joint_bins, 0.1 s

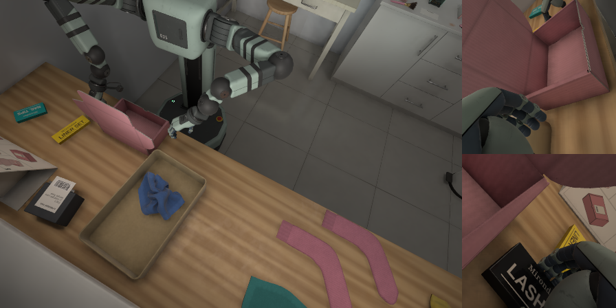R joints 123 22 26 125 39 35 9, 463 -206 754, 0 0 -100, 98 -20 -1, 44, tips 14 12 105, 17 70 105, 3 69 105, -11 69 102. L joints 117 63 65 115 46 -15 -92, 460 201 866, 0 0 -100, -50 87 0, 44, tips 12 -11 104, 18 -67 105, 3 -67 105, -10 -68 102. Torso joints 624. Base. Camera 881 473 1664, -45 -7 -89, -35 93 11

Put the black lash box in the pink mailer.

139 130 129 132 131 120 129 95 127 122 131 129 132 129 128 130 129 128 129 128 128 128 128 128 128 128 128 140 128 128 128 128 128 128 128 128 128 128 128 128 128 128 128 128
